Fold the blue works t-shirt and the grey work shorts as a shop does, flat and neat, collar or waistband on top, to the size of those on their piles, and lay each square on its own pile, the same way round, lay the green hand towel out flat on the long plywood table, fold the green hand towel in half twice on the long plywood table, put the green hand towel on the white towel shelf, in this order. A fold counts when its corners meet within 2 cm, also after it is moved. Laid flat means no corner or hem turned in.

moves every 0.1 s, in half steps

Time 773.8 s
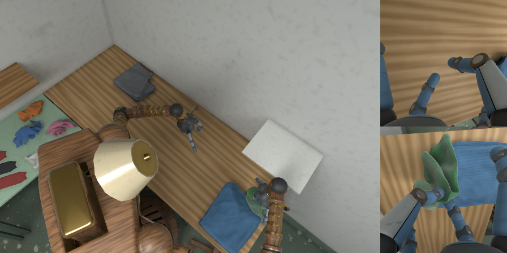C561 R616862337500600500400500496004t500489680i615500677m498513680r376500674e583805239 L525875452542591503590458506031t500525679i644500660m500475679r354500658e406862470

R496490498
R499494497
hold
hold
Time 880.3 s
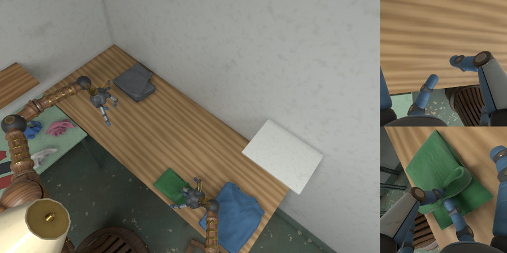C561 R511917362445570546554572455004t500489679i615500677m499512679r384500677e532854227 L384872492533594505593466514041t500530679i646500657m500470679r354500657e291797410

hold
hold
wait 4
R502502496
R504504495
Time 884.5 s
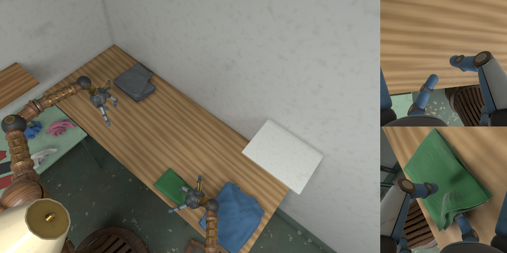C561 R511918362447572545555570454036t500472679i645500658m500528679r355500658e533853227 L384872492533594505593466514041t500530679i646500657m500470679r354500657e291797410

R504504495502500501500t500505500m500494500
R502504495t500505500
R502502495t500505500m500495500
R502502495t500505500m500494500
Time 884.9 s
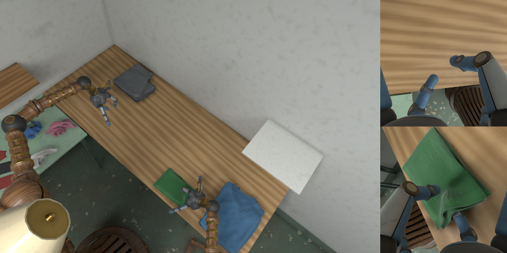C561 R512919361446571545555570454023t500479679i645500658m500522679r355500658e532854227 L384872492533594505593466514041t500530679i646500657m500470679r354500657e291797410

R504504495502500501500t500505500m500494500
R504504495t500505500m500494500
R502504495t500505500m500494499
R502502495t500505500m500494499
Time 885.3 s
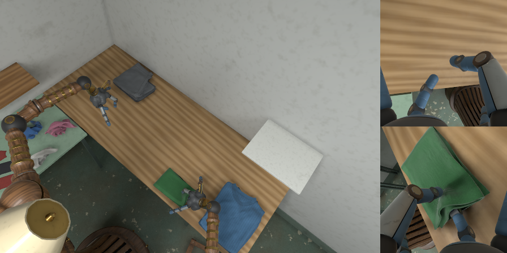C561 R513920360446571546554571455010t500485679i645500658m500515679r355500658e532855226 L384872492533594505593466514041t500530679i646500657m500470679r354500657e291797410

R502502495501500503500t500505500m500494500
R502502495t500505500m500494500
R502504495t500506499m500493499
R504502495t500508499m500491500
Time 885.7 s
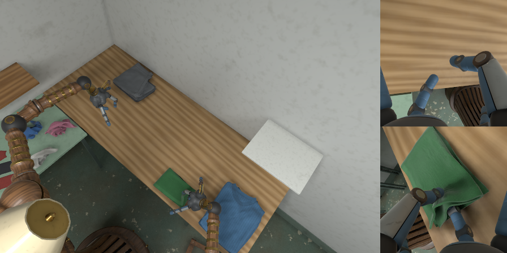C561 R513921360445570546553572455004t500488681i645500658m500511681r355500658e531856226 L384872492533594505593466514041t500530679i646500657m500470679r354500657e291797410

Rt500506497m500491497
R502500496t500514492i496500504m500481490r502500502
Rt500520488i492500506m500472485r506500505
Rt500521488m500470484r508500507
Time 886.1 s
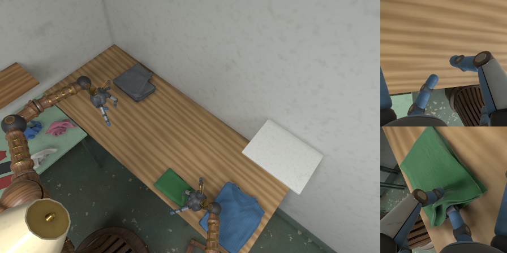C561 R514921360445570546553572455001t500488681i642500661m500510682r357500660e531856226 L384872492533594505593466514041t500530679i646500657m500470679r354500657e291797410

R499498497i492500506r508500506
Ri492500506m500472483r508500506
Ri492500505r508500506
Ri492500505r508500505
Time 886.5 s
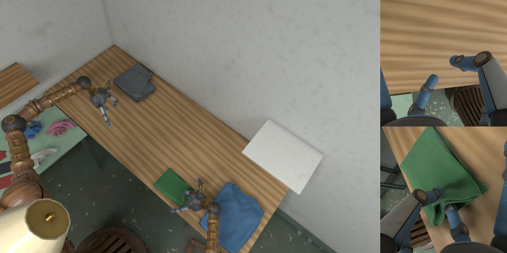C561 R514921360445570546553572455001t500487682i631500669m500508683r366500668e531856226 L384872492533594505593466514041t500530679i646500657m500470679r354500657e291797410

Ri492500505r507500504
Ri492500505
Ri491500505r506500503
R498494499r507500504
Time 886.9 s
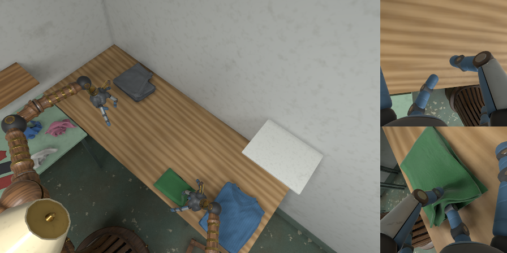C561 R514921360445570546553572455001t500487682i622500675m500508683r375500672e531856226 L384872492533594505593466514041t500530679i646500657m500470679r354500657e291797410

R497490501i495500502r507500504
R494482504i497500501r505500502
R490474507i497500501
R487466510r502500501
